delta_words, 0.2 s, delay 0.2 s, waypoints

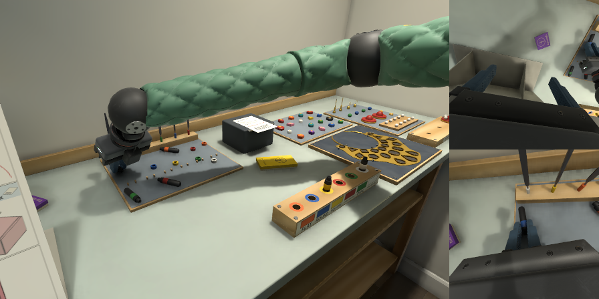R -267 323 561, -43 81 40, 68 0 74, 13. L -427 112 335, 0 100 0, 81 0 58, 110. Base. Camera 349, 0 45 90, 100 1 0

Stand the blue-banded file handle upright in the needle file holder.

R right 8 up 12 near 4 tipnear 4 cw 1 tipright 2 close 5 L right 0 tipaway 0 B500500500
